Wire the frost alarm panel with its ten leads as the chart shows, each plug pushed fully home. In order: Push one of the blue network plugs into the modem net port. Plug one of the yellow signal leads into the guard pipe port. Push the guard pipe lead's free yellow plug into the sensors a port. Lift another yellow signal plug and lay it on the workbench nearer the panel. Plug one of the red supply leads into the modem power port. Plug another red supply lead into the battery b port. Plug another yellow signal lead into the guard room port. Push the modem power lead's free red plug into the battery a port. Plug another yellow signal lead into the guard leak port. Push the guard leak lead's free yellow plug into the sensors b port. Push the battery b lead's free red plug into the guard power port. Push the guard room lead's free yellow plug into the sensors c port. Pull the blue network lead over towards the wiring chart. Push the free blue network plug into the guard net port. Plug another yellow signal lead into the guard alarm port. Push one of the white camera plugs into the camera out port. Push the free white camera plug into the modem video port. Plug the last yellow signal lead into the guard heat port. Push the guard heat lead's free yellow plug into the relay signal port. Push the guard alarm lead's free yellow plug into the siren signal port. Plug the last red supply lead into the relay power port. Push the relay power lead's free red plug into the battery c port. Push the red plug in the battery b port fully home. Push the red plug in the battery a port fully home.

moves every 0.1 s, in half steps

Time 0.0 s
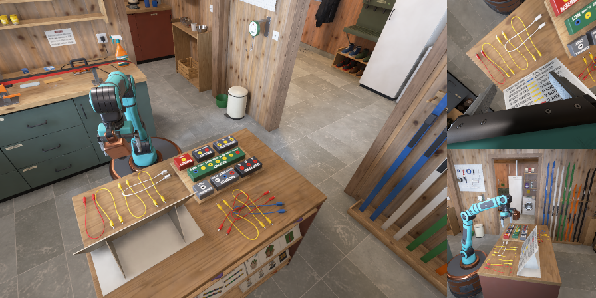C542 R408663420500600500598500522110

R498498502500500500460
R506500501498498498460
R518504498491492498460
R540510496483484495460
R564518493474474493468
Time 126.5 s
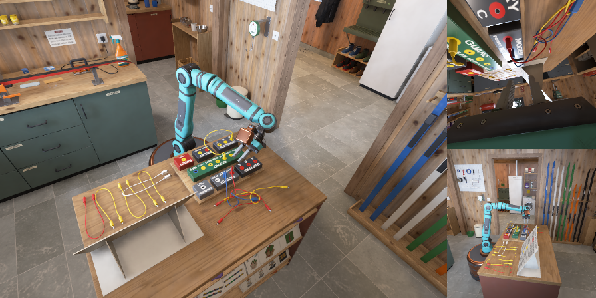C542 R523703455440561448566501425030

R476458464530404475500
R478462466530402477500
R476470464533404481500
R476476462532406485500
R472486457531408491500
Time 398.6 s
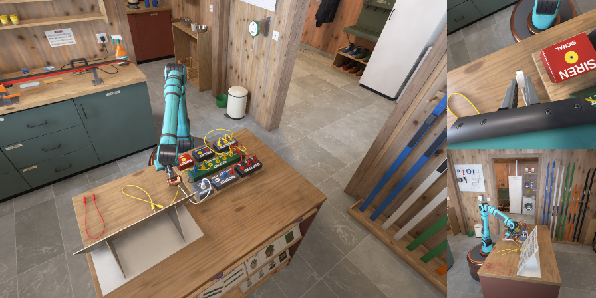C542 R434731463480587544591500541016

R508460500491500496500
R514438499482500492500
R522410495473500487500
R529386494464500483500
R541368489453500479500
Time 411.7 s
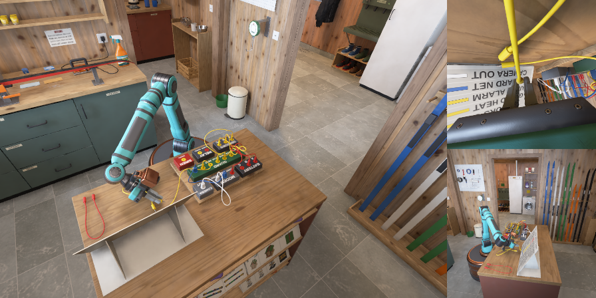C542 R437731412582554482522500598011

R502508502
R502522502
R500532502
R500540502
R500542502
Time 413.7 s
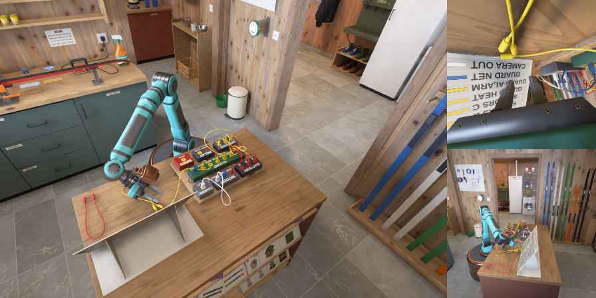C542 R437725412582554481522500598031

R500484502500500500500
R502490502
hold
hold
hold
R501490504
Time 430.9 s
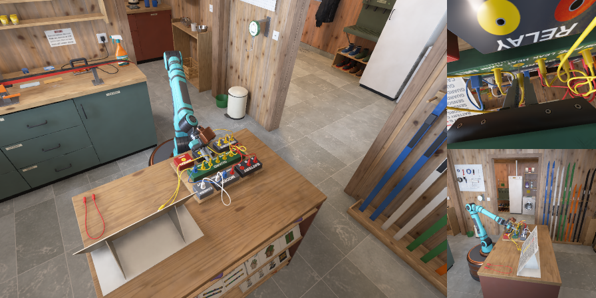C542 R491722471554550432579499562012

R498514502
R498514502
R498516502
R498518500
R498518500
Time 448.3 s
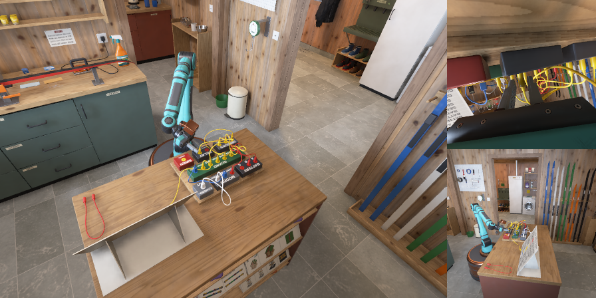C542 R476726494578535448555500583024

R491492508
R486480511
R481468514
R477446515
R476424513502496502500
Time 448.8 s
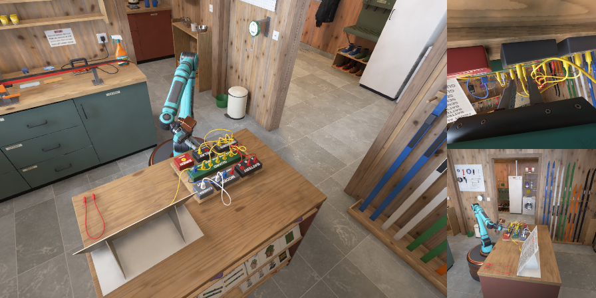C542 R472720496578535448555500583024

R479402508506488509500
R484384501510478516490
R486368493514464526500
R486360482516450536500
R483366467517436543500
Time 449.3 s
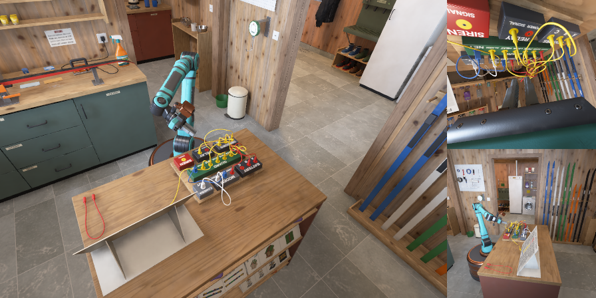C542 R469696495580551469536501593014

R479378451515426550500
R477404431510420549500
R473430412504416546500
R471462390498412539500
R469488374495412534500
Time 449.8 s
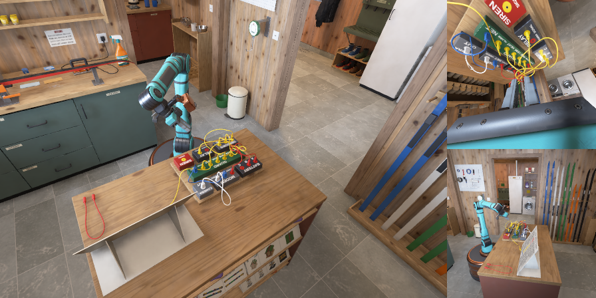C542 R464679479563577512481501598014

R466514360492414530500
R463534354487420533500
R460554351478430539500
R457568354469440547500
R455584354456452554500
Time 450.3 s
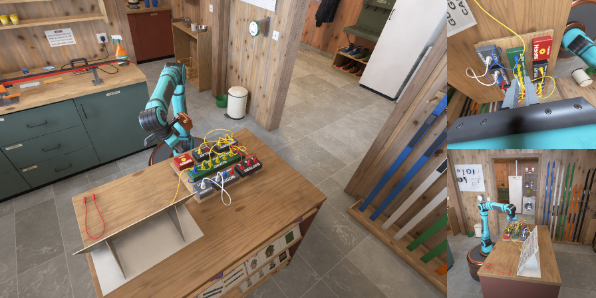C542 R457687452533591526438500578014

R451596357447462558500
R450604359439468558500
R451604365436472556500
R458604380439476550500
R466602399446482542500
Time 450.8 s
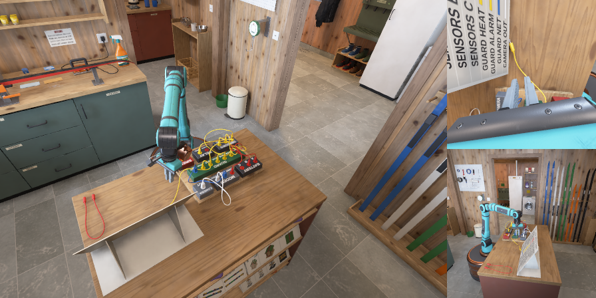C542 R446710421490599488420499561014

R476600425457486529500
R485596448470490521500
R492586471
R496574489
R500554500494498501500
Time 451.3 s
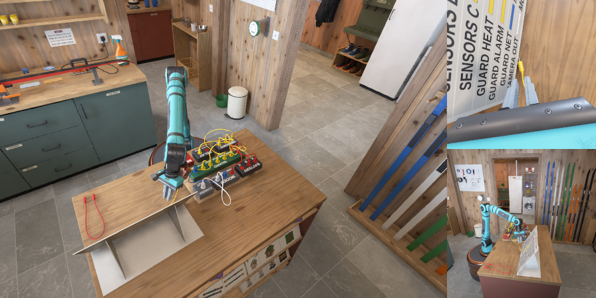C542 R444728412479594472417499556014

R501534504
R501518504
R500508502
R500504502
hold
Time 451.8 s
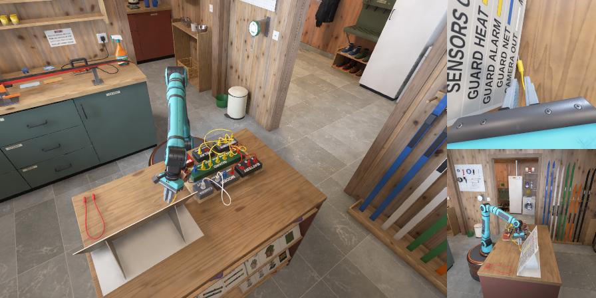C542 R444732412479593470417499556014

hold
R500498502
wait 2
R500508502
R500520502
R501538504
R501548504500502500500
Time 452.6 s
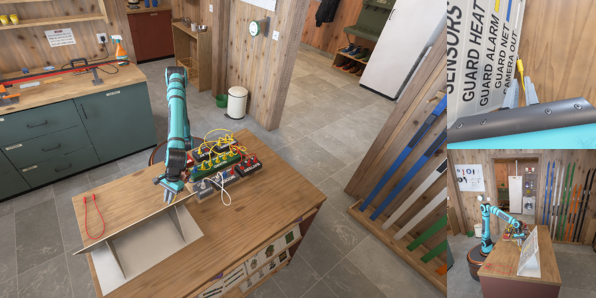C542 R444735413480593470417500556014

R501548504
R501540504
R500524502
R500512502
R500504502
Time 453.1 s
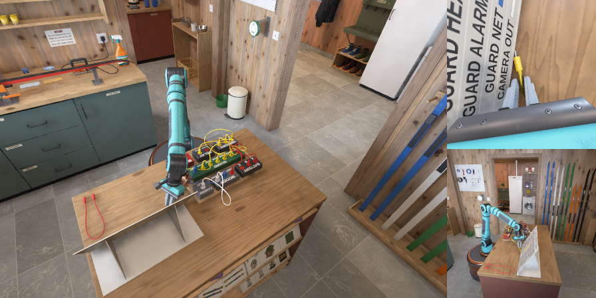C542 R444743413479593470418500557014

hold
R500500502500500500486
hold
hold
hold
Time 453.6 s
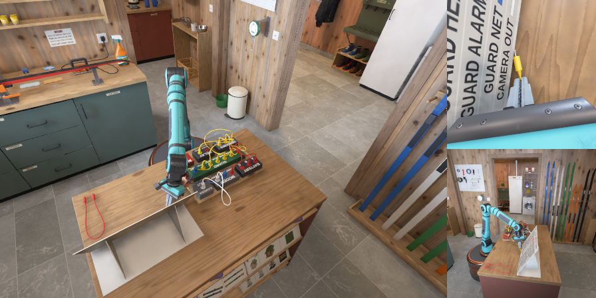C542 R444743413479593471418500557003

hold
hold
R501496504
R500494508500498498500
R497494515
R492494520
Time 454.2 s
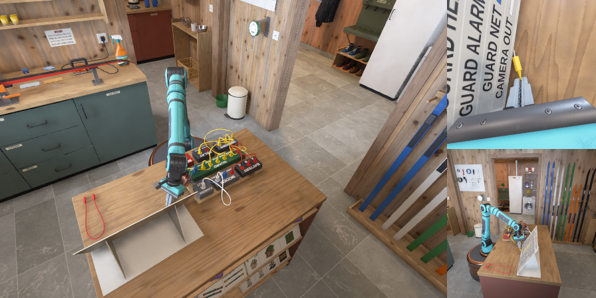C542 R444743414480593470417500556003

R488494523500500500500
R489494525
R487496525
R489498525
R490500521
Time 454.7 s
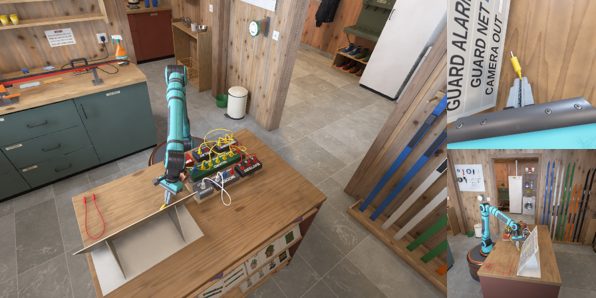C542 R441743419480593470417500556003

R493498516500500500525
hold
hold
hold
hold
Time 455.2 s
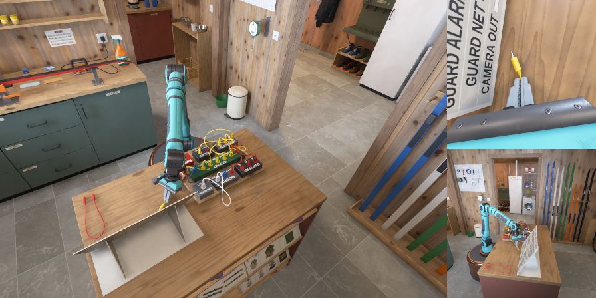C542 R440743420480593470417500556003

hold
hold
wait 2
R498492498
R495484495
R489472488
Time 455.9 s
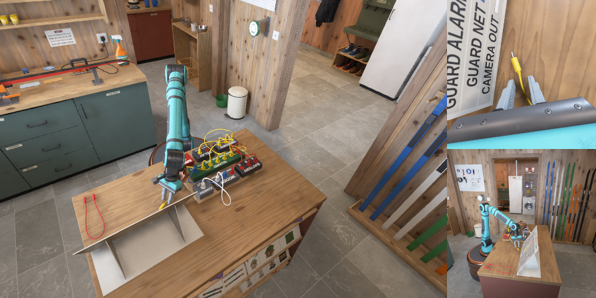C542 R440742420480593470417500556028

R484462481
R478456474
R476458472
R481466475
R487478484
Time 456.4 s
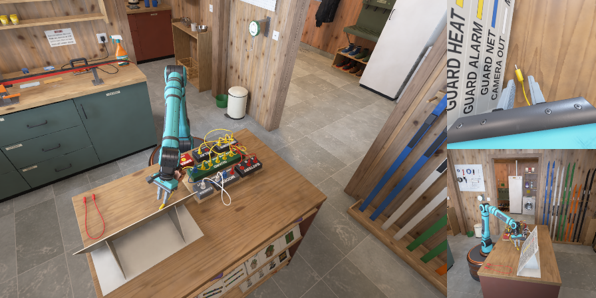C542 R437735415480594471417500556028

R492486491
R495492497
R498494498
hold
hold
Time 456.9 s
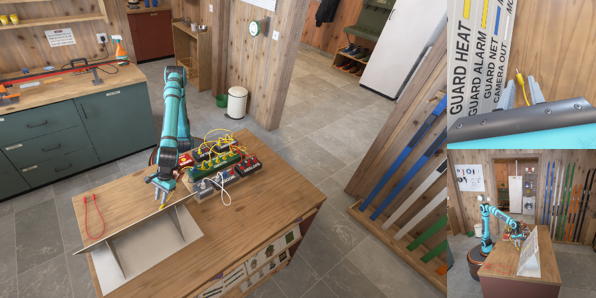C542 R435733413480593471417500556028

hold
R502506500500494500500
R504516499500488500500
R505534497500482500500
R508544498500480500500
R506544499500484500500
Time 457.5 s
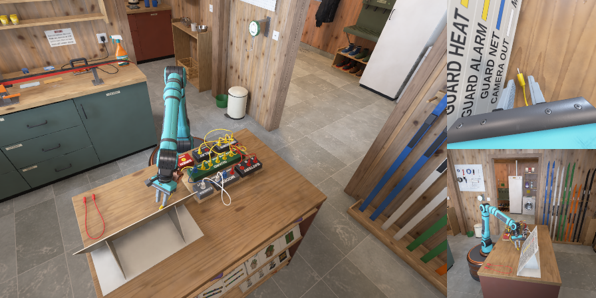C542 R436738412483594469413500549028

R504534499
R502520502
R500510502500498500500
hold
hold
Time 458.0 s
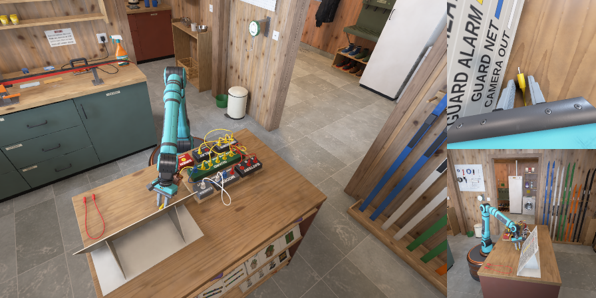C542 R436743412484594468411500545028

R500498502
R500498502498500500472
hold
hold
R500496502500500500500
hold
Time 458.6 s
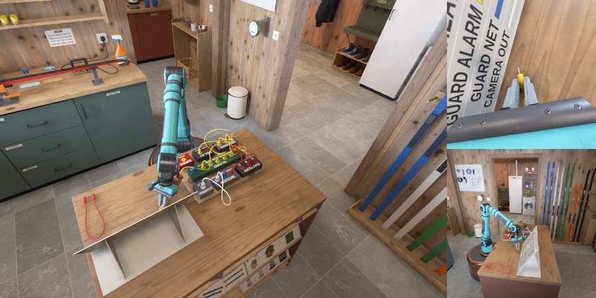C542 R436743412484593468411500545012

R500488502
R500476502
R500456502
R500440502
R500442502
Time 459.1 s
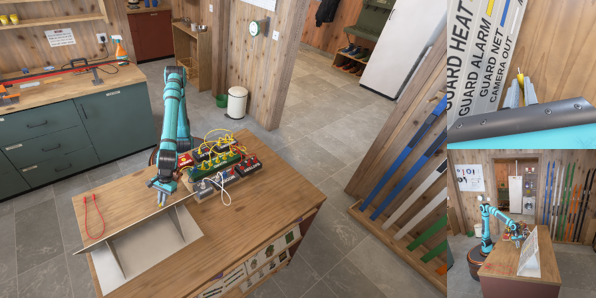C542 R436736412484593468411500545012

R500452502
R500472502
hold
hold
R500496502
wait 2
R500492502
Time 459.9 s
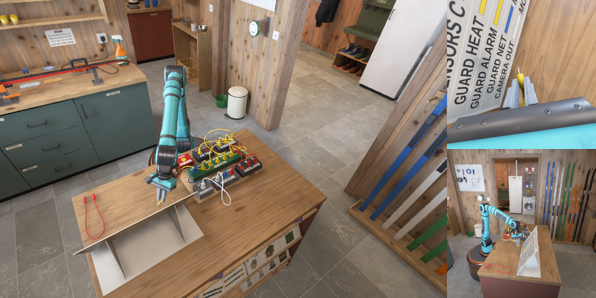C542 R436732412484593468411500545012

R500486502
R500472502
R500460502
R500446502
R499438504502500498500
